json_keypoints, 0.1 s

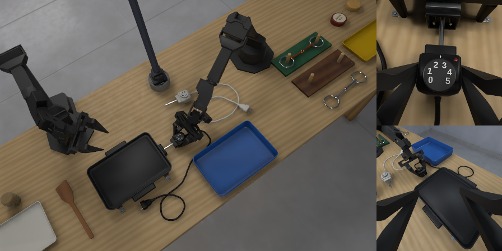R 296 -311 230, 41 67 -62, 85 -52 0, 66. L 330 -40 27, 11 -57 -81, -98 -18 -1, 54. Camera 869 -151 1232, -43 13 -89, 42 91 -7
{"right": {"points": [247.1, -391.8, 304.0, 259.7, -288.8, 230.0, 332.9, -333.9, 229.6]}, "left": {"points": [316.1, 28.9, 124.3, 293.0, -46.7, 26.7, 366.1, -33.4, 27.4]}}

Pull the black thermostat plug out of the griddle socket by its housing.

{"right": {"points": [247.1, -391.9, 303.9, 259.6, -288.9, 229.9, 332.9, -334.0, 229.5]}, "left": {"points": [315.6, 48.6, 123.8, 298.3, -26.4, 26.4, 361.1, -14.5, 27.0]}}
